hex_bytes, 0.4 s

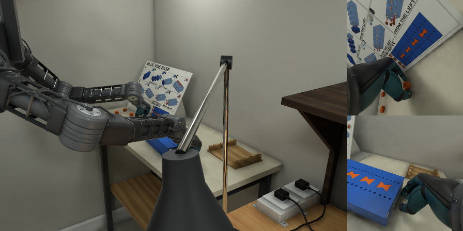R 46 567 1103, -17 93 33, 88 0 47, 20, tips 14 29 125, 24 64 125, 6 64 125, -10 40 66. L -175 579 1524, -33 91 25, -60 0 -80, 17, tips 15 -24 124, 15 -70 125, 6 -44 75, -10 -40 66. Base. Camera 595, 0 34 94, 100 0 0

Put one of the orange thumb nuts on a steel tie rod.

800800800800800800CA2800800800800800800800800800800800800800800800800800800E3B7FF7C97FF802837801800800800800800800800800800
